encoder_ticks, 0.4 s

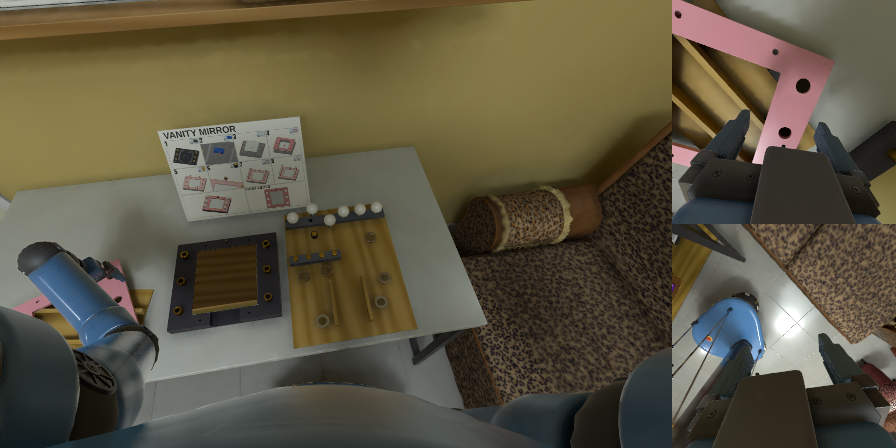R joints 99 -8 117 0 -109 -76, 32 -511 117, 0 0 -100, -40 -92 0, 94. L joints 56 24 69 0 -84 -11, 381 658 78, 9 13 -99, 70 -71 -3, 93. Torso joints 772. Base. Camera 100 3 884, 54 3 -84, 5 -100 0
3177,1959,3378,2046,806,1186,94,2684,2320,2835,2050,1092,1917,93,772,0,0,2048

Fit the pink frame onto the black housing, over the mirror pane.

3177,1959,3378,2046,806,1187,94,2686,2329,2828,2050,995,1824,93,771,0,0,2048
